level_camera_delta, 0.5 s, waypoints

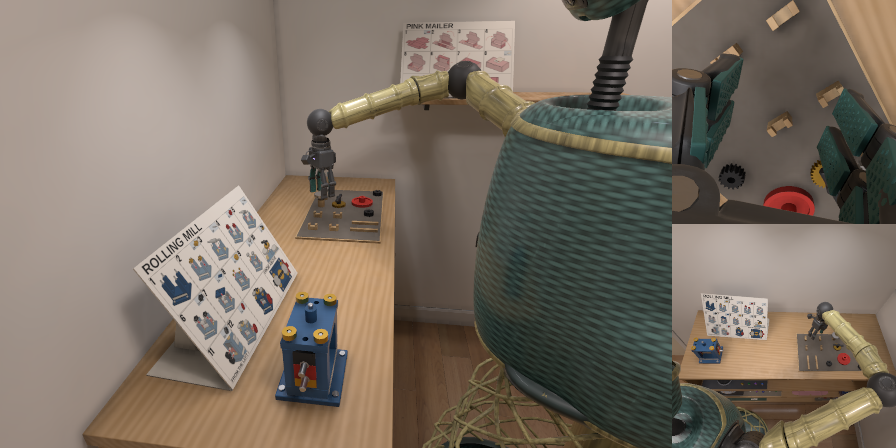R -54 484 1265, 0 100 -1, -52 1 85, 66. Base. Camera 624, -1 44 90, 100 1 0

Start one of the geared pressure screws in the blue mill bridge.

R489536665502471500500
